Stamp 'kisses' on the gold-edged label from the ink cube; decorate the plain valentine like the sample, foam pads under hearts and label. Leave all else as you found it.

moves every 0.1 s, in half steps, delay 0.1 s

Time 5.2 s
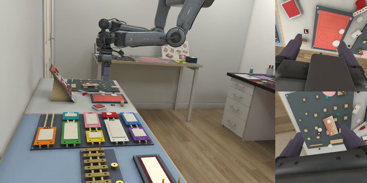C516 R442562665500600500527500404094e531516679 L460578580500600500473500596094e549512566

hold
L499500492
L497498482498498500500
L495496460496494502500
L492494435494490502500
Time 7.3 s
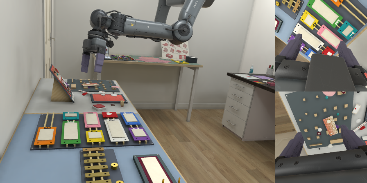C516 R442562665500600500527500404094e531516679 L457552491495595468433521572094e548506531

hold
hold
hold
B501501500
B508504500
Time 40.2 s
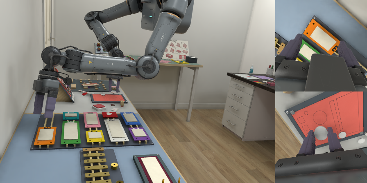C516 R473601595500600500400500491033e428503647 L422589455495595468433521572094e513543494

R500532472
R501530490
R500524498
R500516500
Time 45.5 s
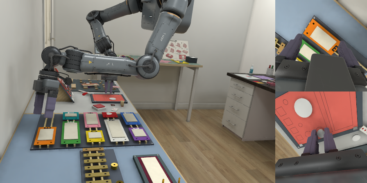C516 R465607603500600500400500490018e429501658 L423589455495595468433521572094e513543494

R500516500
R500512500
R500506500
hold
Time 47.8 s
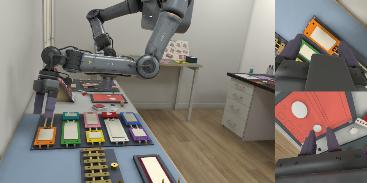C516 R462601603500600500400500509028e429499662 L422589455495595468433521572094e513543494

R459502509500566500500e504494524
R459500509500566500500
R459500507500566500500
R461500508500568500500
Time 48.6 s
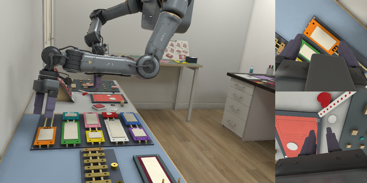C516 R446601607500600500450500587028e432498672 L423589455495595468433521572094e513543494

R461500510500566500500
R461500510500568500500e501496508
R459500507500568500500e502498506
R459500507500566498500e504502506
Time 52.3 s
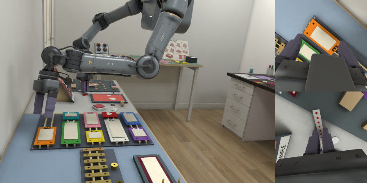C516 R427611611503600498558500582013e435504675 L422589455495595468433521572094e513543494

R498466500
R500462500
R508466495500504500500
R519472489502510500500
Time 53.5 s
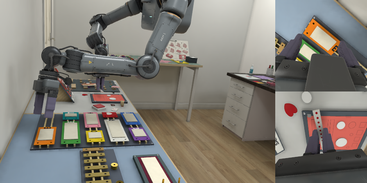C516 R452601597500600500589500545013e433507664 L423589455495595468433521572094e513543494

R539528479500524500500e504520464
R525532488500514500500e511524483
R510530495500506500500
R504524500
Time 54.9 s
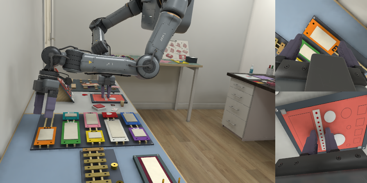C516 R461611592500600500596500527023e435514656 L422589455495595468433521572094e513543494

hold
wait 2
R500494500
R500484500
R496474504500504500500
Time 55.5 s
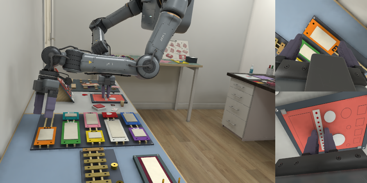C516 R461610592500600500596500527018e435513656 L422589455495595468433521572094e513543494

R491466513500510500500
R484464529500518500500
R473470546500530500500
R462480566500542500500
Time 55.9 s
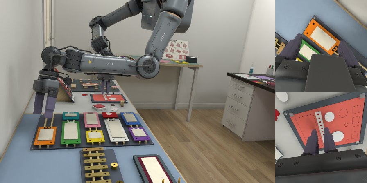C516 R459603595500600500598500520018e434510660 L422589455495595468433521572094e513543494

R455492579500552500500
R450500587500558500500e524468594
R448500589500558500500
R446498589500558500500
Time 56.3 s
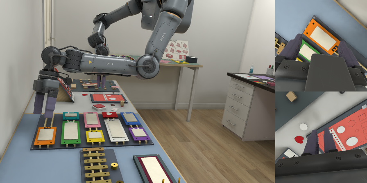C516 R450601612500600500598500482018e437504679 L423589455495595468433521572094e513543495

R446500589500558500500
R446502589500560500500
R448500589500560500500
R453500583500554500500
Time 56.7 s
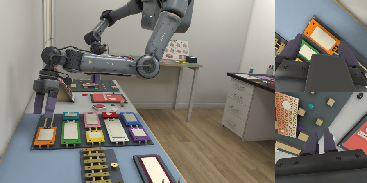C516 R438601632500600500580500440018e446497697 L423589455495595468433521572094e513543494

R457500571500546500500
R467500552500534500500
R480502533500522500500
R491502517500512500500
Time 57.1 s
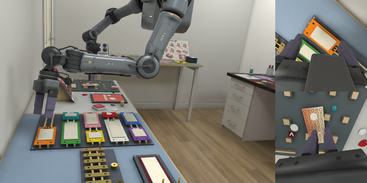C516 R428601647500600500554500416018e452492706 L422589455495595468433521572094e513543494

hold
hold
R500500500
hold
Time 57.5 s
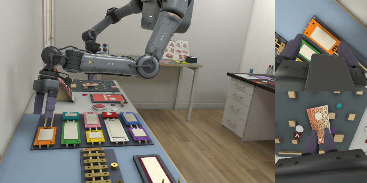C516 R427601650500600500550500413018e453492707 L422589455495595468433521572094e513543494

R500500500500500500540
R500500500500500500540
R500500500500500500540
R500500500500500500540
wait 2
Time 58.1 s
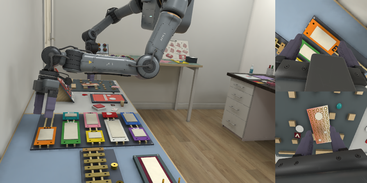C516 R427601650500600500550500413051e453492707 L422589455495595468433521572094e513543494

hold
hold
R500508500e494498496
R500522500
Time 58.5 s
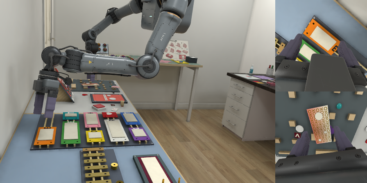C516 R427601650500600500550500413062e453492707 L422589455495595468433521572094e513543494

R498530500
R500532500
R500526500
R500518500
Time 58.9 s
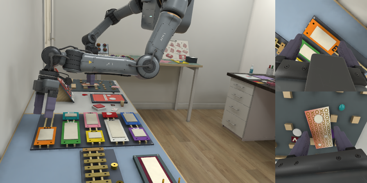C516 R427608650500600500550500413062e452494705 L422589455495595468433521572094e513543494

R500510500
hold
hold
hold
R500500500500502500485
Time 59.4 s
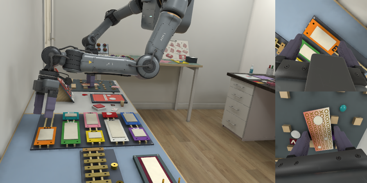C516 R427609650500600500550500413062e452495704 L422589455495595468433521572094e513543494

hold
hold
hold
hold
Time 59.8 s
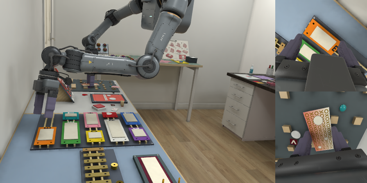C516 R427609650500600500549500413051e452495704 L422589455495595468433521572094e513543494

hold
R500500500500500500494
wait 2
R500490500
R500478498500498500500
R505468490500492500500
R510464477500484500500
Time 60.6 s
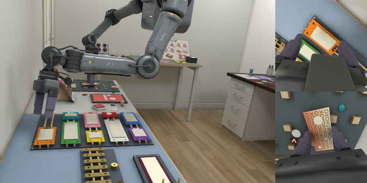C516 R427607649500600500549500413051e452494705 L423589455495595468433521572094e513543494

R519472453500470500500
R531484430500456500500
R540494408500444500500e455520445
R545498393500434500500
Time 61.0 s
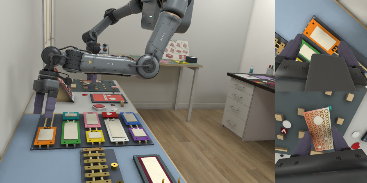C516 R431601640500600500568500426051e449495702 L422589455495595468433521572094e513543494

R545498387500428500500
R549500387500428500500
R549502387500430500500
R547502391500432500500e461524385
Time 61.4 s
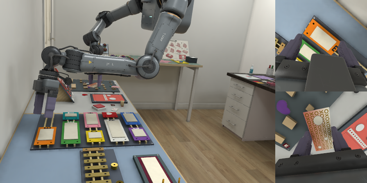C516 R442601615500600500596500471051e438502683 L422589455495595468433521572094e513543494

R540506402500440500500
R531514422500450500500
R523526447500464500500
R514532469500480500500
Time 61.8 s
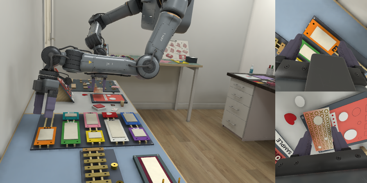C516 R451602594500600500598500517051e432507660 L422589454495595468433521572094e513543494

R507530486500492500500
R502524496
R500516500
R500510500
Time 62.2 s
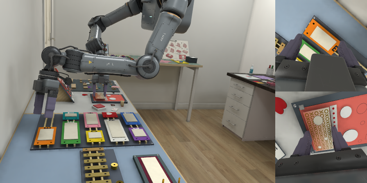C516 R453609589500600500596500527051e433511655 L422589455495595468433521572094e513543494

R500504500
hold
hold
R498500500500500500510
R500500500500500500505
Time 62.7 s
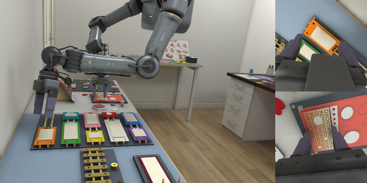C516 R453610590500600500596500527051e433511655 L422589455495595468433521572094e513543494

R500500500
hold
R500494500
R500484500
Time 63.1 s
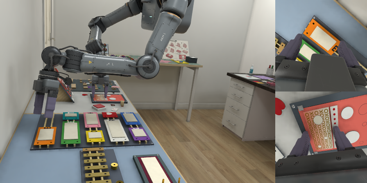C516 R453610590500600500596500527061e433511655 L422589455495595468433521572094e513543494

R502474504
R505466512
R512466529
R521472547
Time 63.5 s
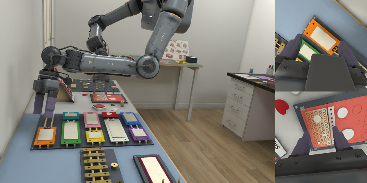C516 R454604591500600500596500527056e432509656 L422589455495595468433521572094e513543494

R530484564
R537494579e513486571
R540500587e521486580
R538500587e529488584
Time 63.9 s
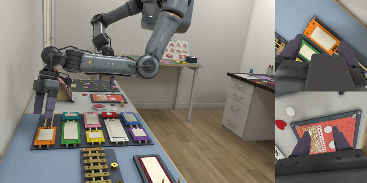C516 R461601607500600500596500527056e434506669 L422589455495595468433521572094e513543494

R537506581e533490580
R534516570
R525518554
R516514535
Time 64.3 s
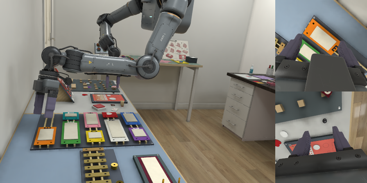C516 R468602622500600500596500527056e441504686 L422589455495595468433521572094e513543494

R507508516
hold
R500500502
hold
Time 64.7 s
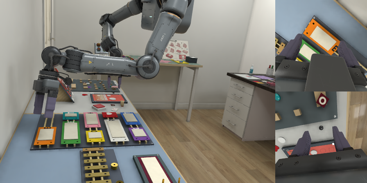C516 R470604627500600500596500527056e444503691 L422589455495595468433521572094e513543494

hold
R500500498500500500467
hold
hold
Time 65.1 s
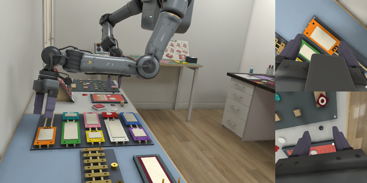C516 R470604627500600500596500527056e444503691 L422589455495595468433521572094e513543494

hold
hold
hold
hold
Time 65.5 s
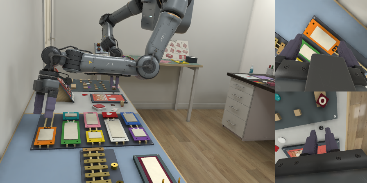C516 R470604627500600500596500527023e444503691 L422589455495595468433521572094e513543494

hold
R500508500
R500522500
R500530500
R500532500
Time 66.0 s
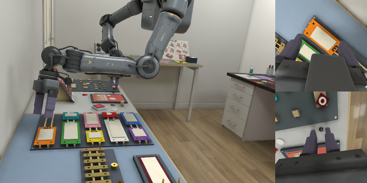C516 R470608627500600500596500527023e445504691 L422589455495595468433521572094e513543494

R500526500
R500518498
hold
R500502500
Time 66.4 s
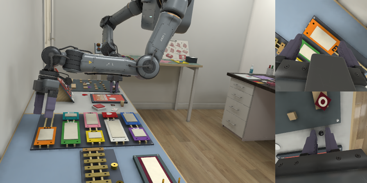C516 R470612627500600500596500527023e446507690 L423589455495595468433521572094e513543494

hold
hold
hold
R500500500500500500486
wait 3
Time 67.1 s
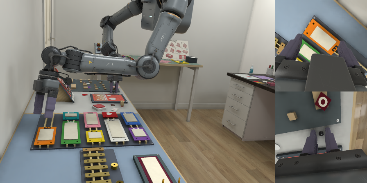C516 R470613627500600500596500527023e446507690 L422589455495595468433521572094e513543494

hold
hold
R500494500500500500497
R500484500500500500497
R503474492500502500497
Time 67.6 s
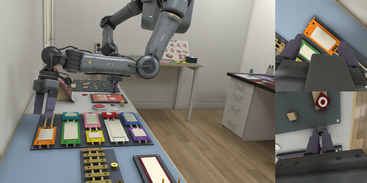C516 R470613627500600500596500527012e446507691 L422589455495595468433521572094e513543494

R505466478500506500497
R511460453500514500497e471508450
R519460425500526500497e460522411
R524474405500532500497e461534383
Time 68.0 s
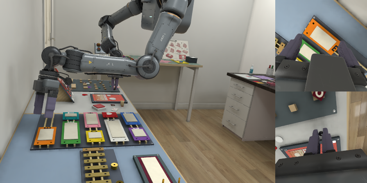C516 R471606624500600500597500523011e443507686 L422589455495595468433521572094e513543494

R527496400500534500497e461528365
R522516415500530500497e468510376
R512530445502520500497e485508419
R506532472500512498497e502512464
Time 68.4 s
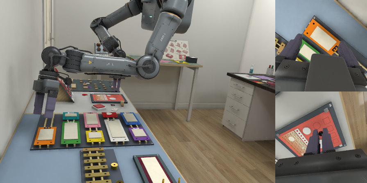C516 R476603601500600500600500498011e435512659 L423589454496595468433521572094e513543494

R505528492500504500497
R502520502500500500505
R500514500
hold
